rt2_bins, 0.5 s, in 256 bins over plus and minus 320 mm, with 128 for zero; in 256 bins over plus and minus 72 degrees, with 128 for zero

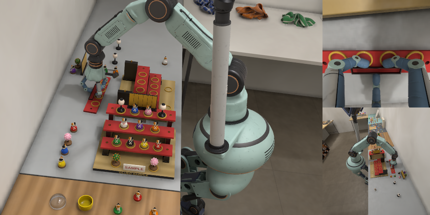R 507 149 747, -1 0 -100, 8 100 0, 33, tips 0 -25 132, 21 11 132, -21 12 132. Base. Camera -382 1190 1808, 36 -69 -63, -83 -54 11

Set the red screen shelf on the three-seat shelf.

0 124 125 149 128 128 128 222 128 128 128 128 128 128 128 128 128 128 128 128
